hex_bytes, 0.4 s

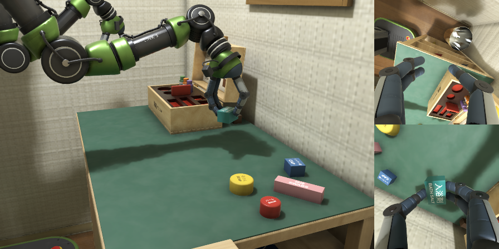R 106 273 867, 8 99 -7, -80 11 59, 32, tips 0 -25 145, 12 24 147, -12 23 146. L -278 205 1338, 0 100 0, 80 0 60, 45, tips 0 32 145, 12 -31 146, -12 -31 146. Base. Camera 397, 0 34 94, 100 0 0

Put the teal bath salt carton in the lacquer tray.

6799DC7368037B755ADD1800800800800800800800800800800800800800800800A41800800800800800800800800800800800800
